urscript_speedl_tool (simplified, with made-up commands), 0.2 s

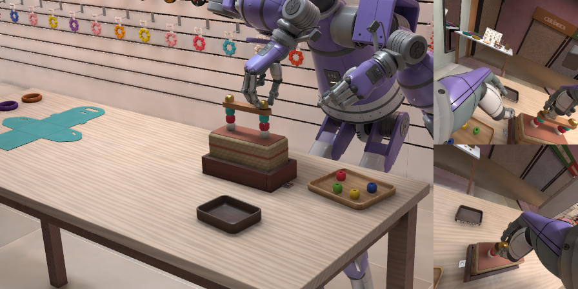R 86 531 1629, 0 100 0, -95 0 -32, 15, tips 16 33 123, 23 63 125, 6 63 125, -10 40 63. L 219 510 1557, -78 57 25, 30 0 95, 22, tips 15 -21 125, 15 -73 125, 6 -44 74, -10 -40 66. Base. Camera 736, -2 36 93, 100 5 0

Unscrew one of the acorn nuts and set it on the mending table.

right: speedl(in_tool([0.001, 0.003, 0.001, 0.01, -0.01, -1.76]), a=5)
right: rq_move(254)
right: set_thumb([0.000, 0.000, 0.000])
right: set_index([0.000, -0.012, -0.003])
right: set_middle([0.000, 0.000, 0.000])
right: set_ring([0.000, 0.000, -0.014])
left: speedl(in_tool([0.000, 0.000, 0.000, 0.00, 0.00, 0.00]), a=5)
left: rq_move(196)
left: set_thumb([0.000, 0.000, 0.000])
left: set_index([0.000, 0.000, 0.000])
left: set_middle([0.000, 0.000, 0.000])
left: set_ring([0.000, 0.000, 0.000])
set_base([0.000, 0.000, 0.00])
